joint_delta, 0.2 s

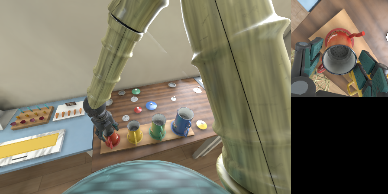R joints 140 -14 50 122 -48 -31 46, 427 193 921, 0 0 -100, 71 -70 0, 73. Torso joints 639. Base. Camera 131 -3 1490, 70 -2 -71, -3 -100 0

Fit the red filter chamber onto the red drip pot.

R500500500500500501500501 B500500500
